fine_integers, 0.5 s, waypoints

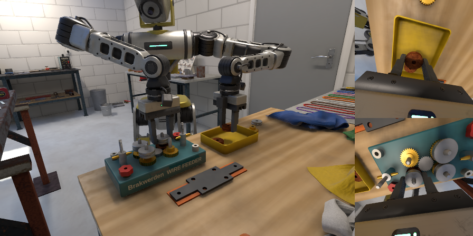R 459 7 80, 0 1 -100, 50 -87 0, 43. L 352 239 59, 0 0 -100, 87 50 0, 43. Base. Camera 1008 39 327, -95 3 -32, 5 100 -5
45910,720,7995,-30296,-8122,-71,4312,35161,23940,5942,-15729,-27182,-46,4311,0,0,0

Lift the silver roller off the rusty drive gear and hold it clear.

45609,-406,13289,-30288,-8126,-79,3320,35196,23908,2461,-15603,-27259,87,3314,6,2,0
